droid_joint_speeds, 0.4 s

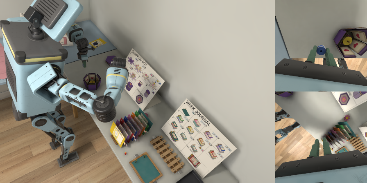R joints 130 71 -107 124 -79 92 -8, 365 -332 312, 0 0 -100, 87 -50 0, 13. L joints 98 41 -105 122 -105 76 70, 358 158 130, 0 0 -100, -23 -97 0, 29. Torso joints 492. Base. Camera -120 -1046 1267, 46 49 -74, 82 -56 13

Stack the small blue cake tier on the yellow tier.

[0.01, 0.00, 0.01, 0.00, 0.00, 0.01, 0.00, 0.88, -0.05, -0.65, 0.05, -0.22, 0.01, 0.04, -0.04, 0.78, -0.002, 0.000, 0.000, 0.000]
